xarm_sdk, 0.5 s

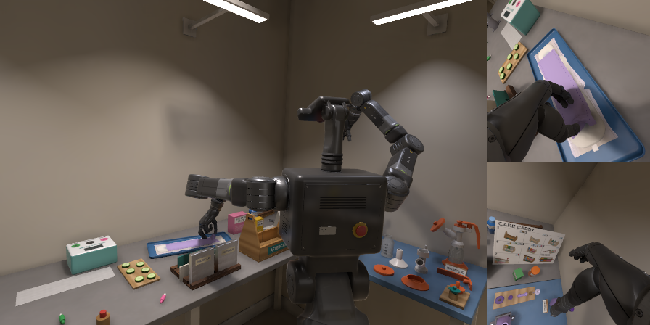R 482 -293 562, 0 0 -100, 100 0 0, 96, tips 15 -12 123, 21 106 124, 4 106 125, -13 107 122, -28 104 102. L 532 377 45, 8 -25 -96, 29 -92 26, 40, tips 15 -19 125, 24 -75 126, 6 -75 125, -10 -41 64, -22 -39 57. Base. Camera -797 386 597, 98 -13 -13, -13 -99 3
right.set_servo_cartesian([482.3, -293.2, 562.0, -179.8, -0.2, 90.0])
right.set_gripper_position(850)
right.move_thumb(15.0, -12.0, 123.1)
right.move_index(21.1, 105.6, 124.2)
right.move_middle(4.0, 106.3, 125.3)
right.move_ring(-12.5, 106.7, 121.6)
right.move_little(-28.1, 104.4, 102.2)
left.set_servo_cartesian([531.9, 377.4, 45.3, 164.7, 0.0, 17.4])
left.set_gripper_position(356)
left.move_thumb(14.6, -19.4, 124.8)
left.move_index(24.0, -74.5, 125.7)
left.move_middle(6.4, -74.5, 125.3)
left.move_ring(-9.7, -40.7, 63.7)
left.move_little(-21.6, -39.5, 56.9)
base.move(0.0, 0.0, 0.0)

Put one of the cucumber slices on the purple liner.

right.set_servo_cartesian([482.1, -293.4, 562.1, -179.8, -0.2, 90.0])
right.move_thumb(14.9, -12.0, 123.1)
left.set_servo_cartesian([531.6, 378.1, 90.4, 164.7, 0.0, 17.4])
left.set_gripper_position(395)
left.move_thumb(14.6, -17.0, 124.8)
left.move_index(24.0, -76.5, 125.7)
left.move_middle(6.5, -76.9, 125.1)
left.move_ring(-9.7, -40.0, 66.3)
left.move_little(-21.2, -39.7, 58.6)
base.move(0.0, 0.1, 0.0)
